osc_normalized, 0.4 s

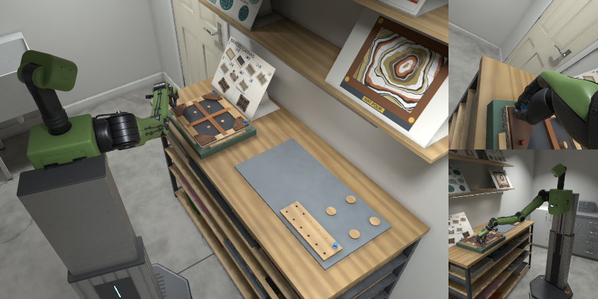R 708 -378 90, 5 -15 -99, 95 -29 9, 1, tips 15 38 124, 24 54 126, 6 53 125, -10 42 57. Base. Camera -918 -293 1294, 70 -15 -70, -26 -96 -6

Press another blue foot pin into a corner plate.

[-0.001, 0.000, 0.068, 0.000, 0.000, 0.000, 1.00, -0.003, -0.009, 0.005, 0.000, 0.000, 0.000, 0.002, 0.006, 0.002, 0.000, 0.000, 0.000, 0.000, 0.000, 0.000]
